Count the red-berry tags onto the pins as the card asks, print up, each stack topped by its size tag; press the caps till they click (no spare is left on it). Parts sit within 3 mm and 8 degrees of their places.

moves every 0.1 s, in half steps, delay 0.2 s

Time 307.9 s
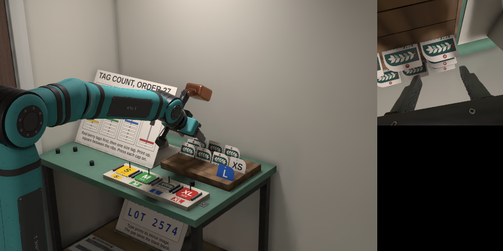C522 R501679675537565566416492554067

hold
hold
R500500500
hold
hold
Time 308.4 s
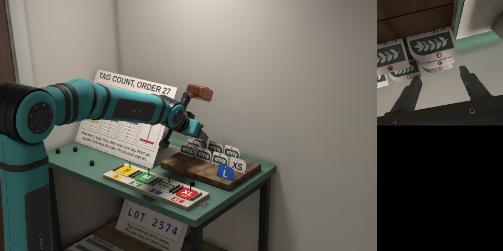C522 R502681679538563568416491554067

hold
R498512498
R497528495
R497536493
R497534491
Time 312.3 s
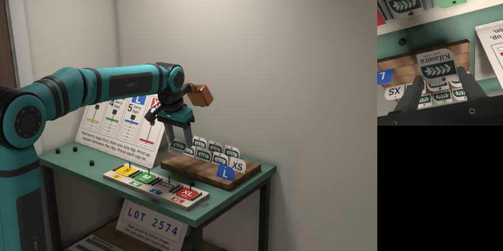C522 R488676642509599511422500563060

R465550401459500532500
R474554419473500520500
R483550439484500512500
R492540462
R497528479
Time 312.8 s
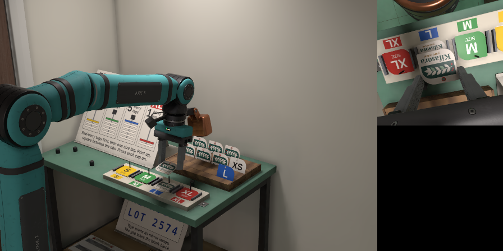C522 R481686624489598486422500563060

R500516490
hold
hold
hold
R498504500497500504500
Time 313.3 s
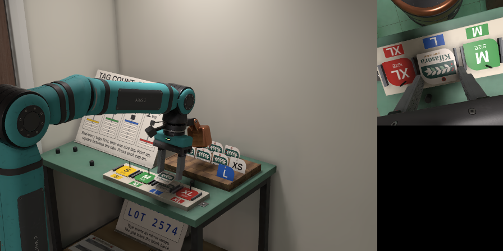C522 R481690622488598484422500563060

R498510500497500506500
R500516500497500506500
R500516498
R498510498
R498506498500500500507
hold
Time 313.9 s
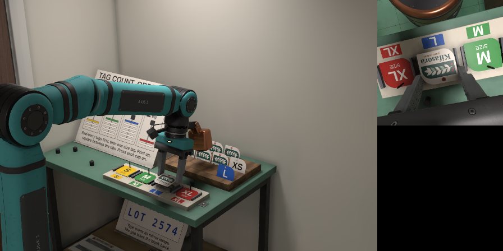C522 R481692622485597483422499563060

hold
hold
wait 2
R513488510502500498500
R527478522507500495500
R550472540516500486500
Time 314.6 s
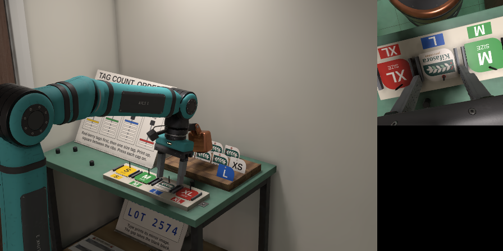C522 R481693622485597483422499563067

R568470555528500478500
R581472565539500470500
R588474570548502461500
R588476570553502456500
R587476568556502454500
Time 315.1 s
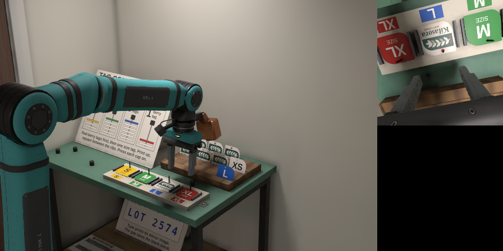C522 R493688632497600499422499563067

R585476568556500454500
R583474567556500452500
R584474570556500452500
R586474570556502454500
R588476570551502459500
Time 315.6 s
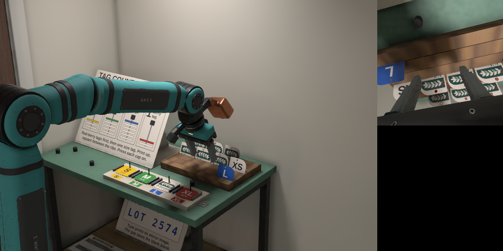C522 R511684647528589536422499563067

R585480566542502466500
R576484558530500476500
R562490546519500485500
R544498531
R526502518
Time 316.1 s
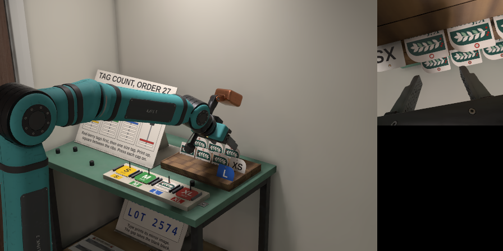C522 R528680661547566559422499563067

R511502510
hold
hold
hold
R500510498
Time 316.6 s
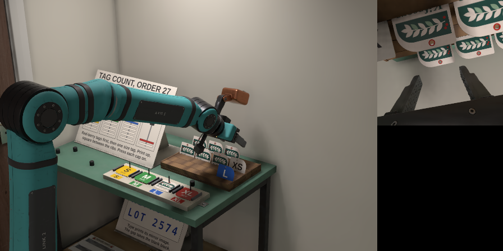C522 R533681664548563561422499563067

R503524496498502498500
R507530493
R508526489
R506520485
R502520484
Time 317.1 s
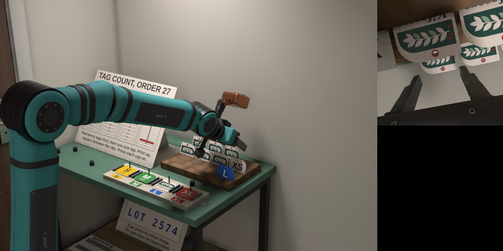C522 R534685664549563560423500563067

R500514490
R499508494500500500497
R498500498
R498498498500500500497
R498496500500500500497
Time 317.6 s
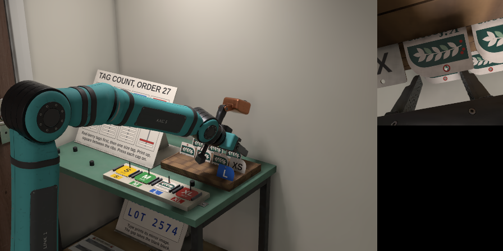C522 R534688662549563560423500564064

R498496500500500500497
R500496500500500500497
hold
R500498498500500500497
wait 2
R500492500
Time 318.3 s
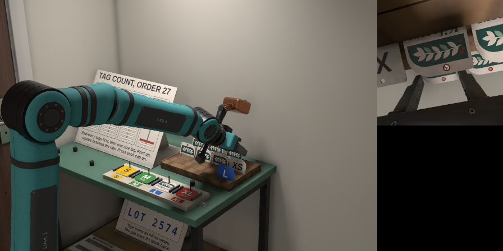C522 R534688662549563560423500564060

R502484502
R503472507
R507462509
R508452511
R509446509
R492448497498500502500
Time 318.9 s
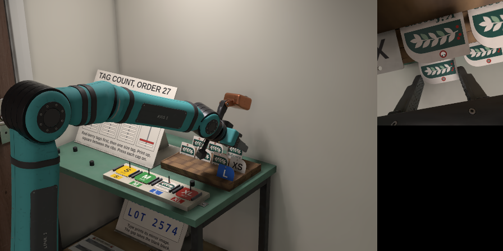C522 R535682663549563560423500564060

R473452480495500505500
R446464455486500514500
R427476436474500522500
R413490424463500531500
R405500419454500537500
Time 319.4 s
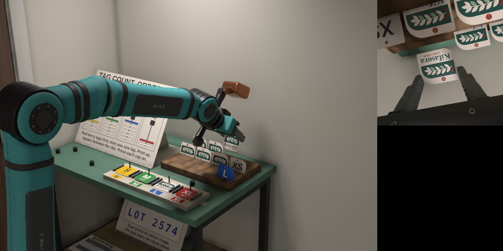C522 R529674658545570555423500563060

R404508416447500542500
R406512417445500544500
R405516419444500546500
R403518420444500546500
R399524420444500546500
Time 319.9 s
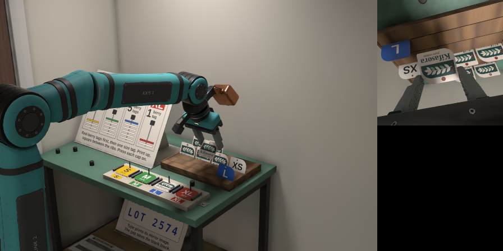C522 R510676642522594526423500563060

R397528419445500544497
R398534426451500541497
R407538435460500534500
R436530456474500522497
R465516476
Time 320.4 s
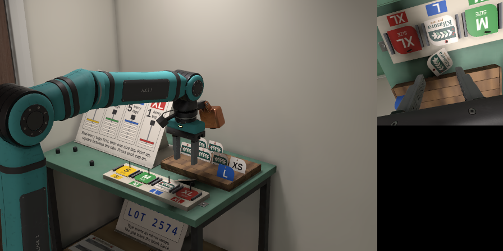C522 R489682627493599491423500563054

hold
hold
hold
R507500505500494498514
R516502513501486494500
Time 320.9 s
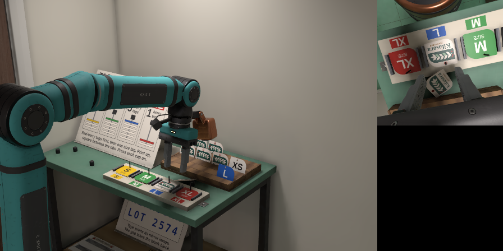C522 R485685624488598485423500563051

R523506520500476490500
R525508522498466486500
R525510524498460484500
R523510522498460484500
R519512519498464486500
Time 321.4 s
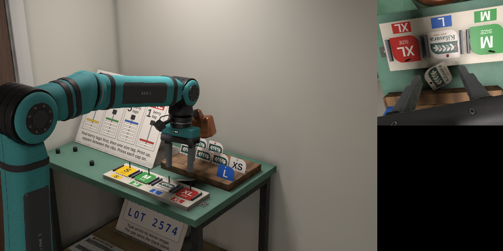C522 R489686628498599483413506549065

R514514514498472490500
R509516507499482494500
R506514503
hold
hold
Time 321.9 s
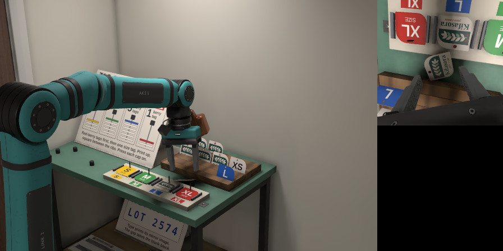C522 R493690631508598483406513532065

R500500498
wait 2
R501510494502500498500
R501520492
R502530490
R501530492
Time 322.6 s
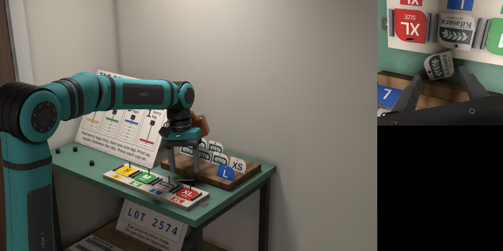C522 R493691631508598483406513531065

R501526494
R501518494
hold
R500502498500498500497
hold
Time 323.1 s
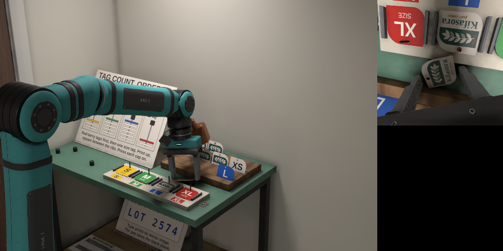C522 R493697629509598484406513531065

R500498500500500500497
hold
R498498498500500500497
hold
R498498498500500498497
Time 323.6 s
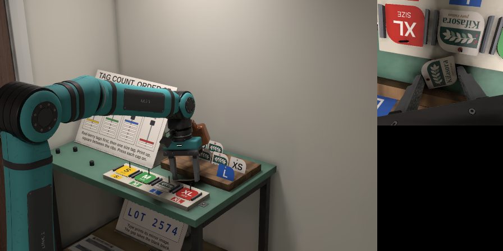C522 R494697630509598484406513531056

hold
R500496498500500500497
hold
hold
hold
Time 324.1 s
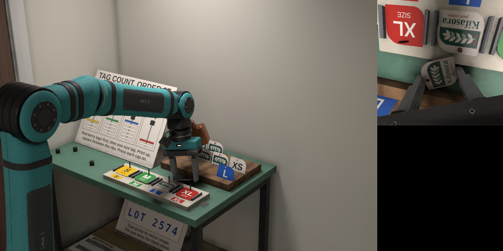C522 R493697629509598484406514531054

R498490498
R499482496
R499468494504492501500
R501456492506482503500
R502452488509468505500
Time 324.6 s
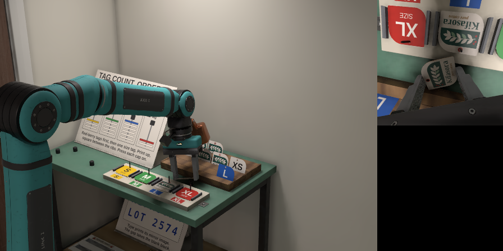C522 R493695629509598484406513530054

R502454484513456508500
R501462478517446511500
R500466472519440511500
R495472467521436511500
R491480466520434513500
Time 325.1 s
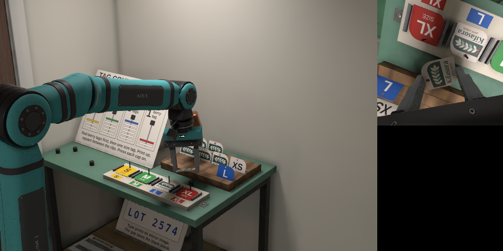C522 R494686626506600495400506500054

R481488469520432513500
R472494471520432513500
R461500478520432513500
R456506483520434513500
R453510491519438511500
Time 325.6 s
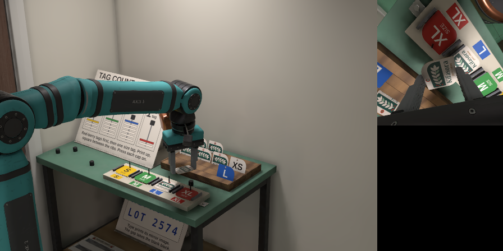C522 R490684620495599511411501454054

R450514494517446511500
R452516499513458508500
R455516501509470507500
R465516503505482505500
R477512503
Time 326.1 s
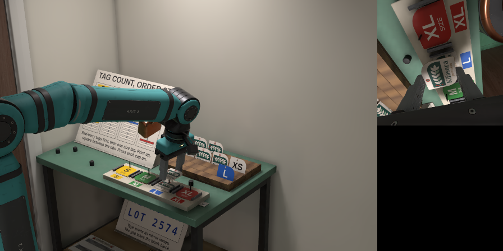C522 R480688619483597518434502425054

R488508500
hold
hold
R498498500
hold
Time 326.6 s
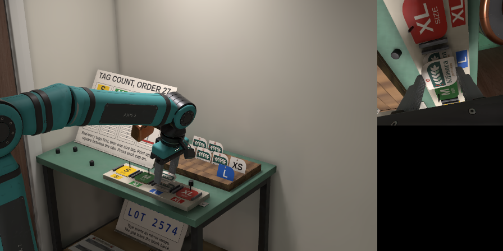C522 R477690619481597518437502423054

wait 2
R498502498500498498500
R498506498
R498512498502498498500
R498514498
R498512500
R498506500500500500512
hold
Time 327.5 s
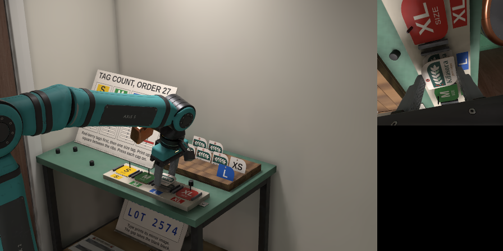C522 R477692619482597519438503422054

hold
hold
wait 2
R510488512502504498500
R520476527504510499500
R535466548510522502500
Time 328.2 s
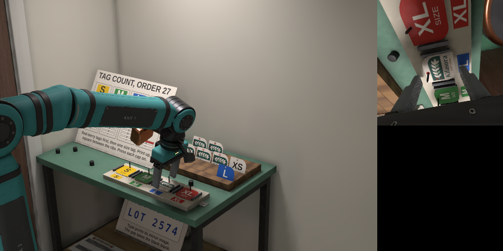C522 R478692620482597519437503422066

R545464564516536502500
R552468573524550504500
R553470575528560504500
R552472573532566503500
R552474571532568503500
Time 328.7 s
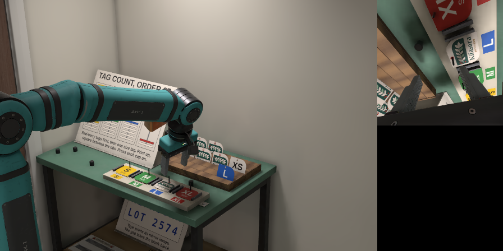C522 R486686633487593533419509442066

R550476566534570503500
R549478564534570503500
R549478562534570503500
R549478560534570503500
R551480561534570503500
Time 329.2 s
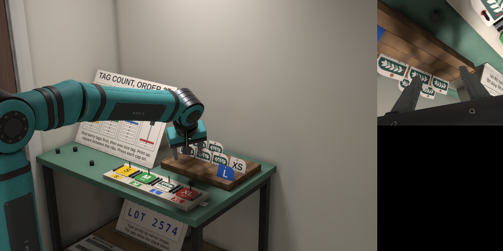C522 R497682647507583555401514490066

R551482561532568503500
R553484561532566503500
R553484563530564503500
R555488565528558502500
R556492569524552502500
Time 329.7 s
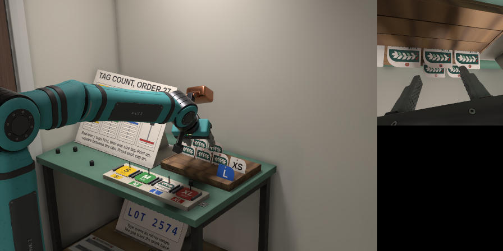C522 R508678659533571562409507540066

R552498567520540499500
R543506559
R532510543508512499500
R520512525
R510510512
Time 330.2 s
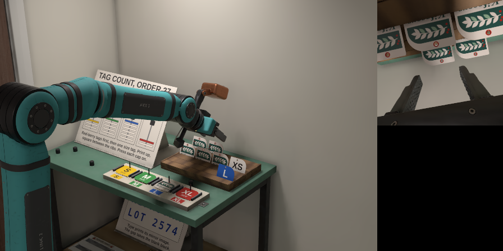C522 R519679672548564560422500563066

hold
hold
hold
hold
R500510500
R500524500500500498500
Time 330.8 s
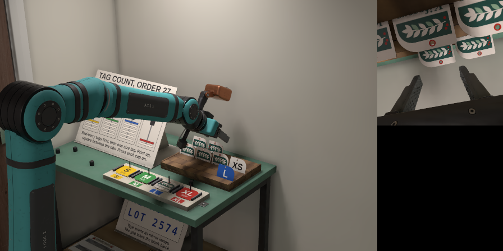C522 R520681674549563560423500564066

R505528497
R505524491
R506520487
R502520484
hold
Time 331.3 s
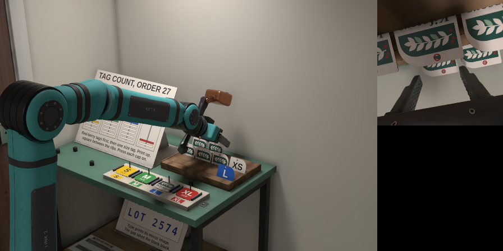C522 R521686673549563560423500563066

R499506494500500500497
hold
R500498498500500500497
hold
R498496498500500500497
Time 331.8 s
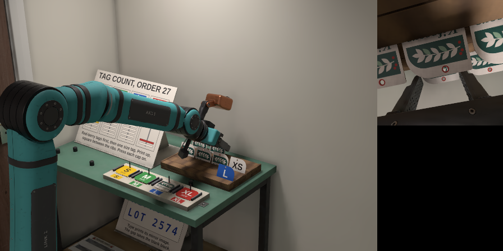C522 R521688672549563560423500563061

hold
R498498498500500500497
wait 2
R500490500
R502482502
R505472505
R507462507
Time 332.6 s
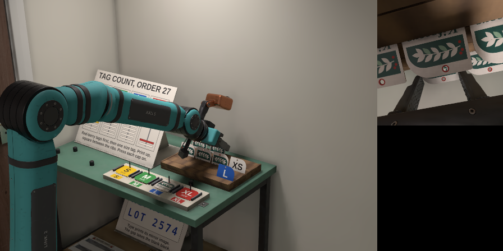C522 R521687673549563560423500563060

R509454509
R509446509
R497446495498500502500
R480452475493500505500
R458464447484500514500
